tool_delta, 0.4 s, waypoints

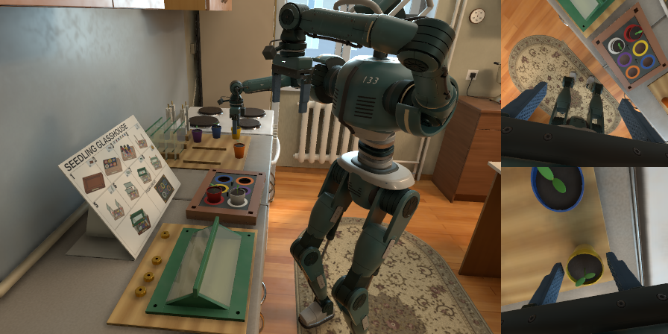R -61 539 1590, 0 100 1, 14 -1 99, 66. L 107 218 872, 0 100 0, -50 0 87, 110. Base. Camera 596, 1 42 91, 100 -2 0

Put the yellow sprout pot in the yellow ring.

R500500500500500500479 L500500500 B500500500
